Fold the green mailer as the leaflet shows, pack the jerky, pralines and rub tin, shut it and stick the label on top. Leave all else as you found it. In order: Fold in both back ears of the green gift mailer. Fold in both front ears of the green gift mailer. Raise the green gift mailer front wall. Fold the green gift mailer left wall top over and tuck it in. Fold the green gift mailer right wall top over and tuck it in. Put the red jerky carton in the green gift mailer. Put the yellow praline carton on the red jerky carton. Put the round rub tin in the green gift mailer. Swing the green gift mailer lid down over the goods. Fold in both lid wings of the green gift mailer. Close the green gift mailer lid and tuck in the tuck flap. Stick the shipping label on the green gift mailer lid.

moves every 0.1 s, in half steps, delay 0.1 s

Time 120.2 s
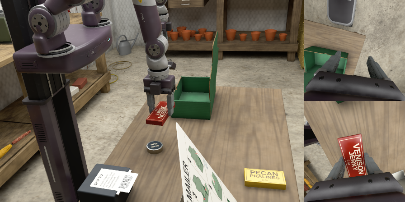C526 R498626484500600499594500465057e474501488 L502605599500600500524500597080e480482599

R552500601501494498500
R552500601503494499500
R552500601503494499500
R552500601501494498500
R552498601501494498500
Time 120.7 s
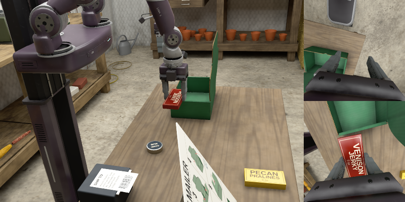C526 R511626510500600499595500470057e479505507 L502605599500600500524500597080e480482599

R552498603500494500500
R554498601502494501500
R552500601503496499500
R551500598
R545500587501498498500
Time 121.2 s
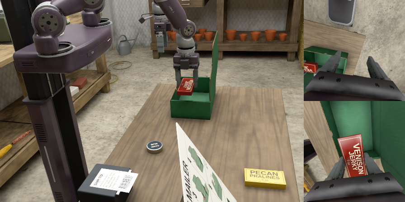C526 R524627537499600499597500474057e481513524 L502605599500600500524500597080e480482599

R537498573
R528498554
R519504538
R511532522
R502562505
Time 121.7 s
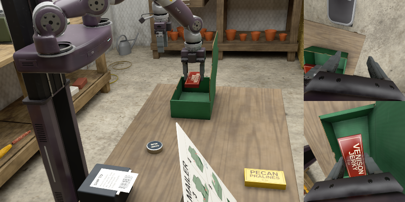C526 R532628552500600499597500475057e482524533 L502605599500600500524500597080e480482599

R498580499
R499582497
R498582499
R498578499
R498556499
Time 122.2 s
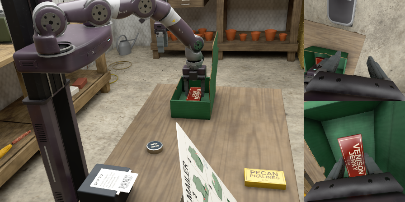C526 R532649553499600499597501475057e484542534 L502605599500600500524500597080e480482599

R499530497
R499514497
R496508499501500498517
hold
hold
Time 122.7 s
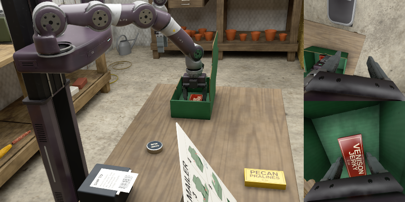C526 R532656553500600500597500475074e484551534 L502605599500600500524500597080e480482599

hold
hold
hold
hold
hold
R498498495
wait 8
R498454499500500500506e489472496 Le500500500
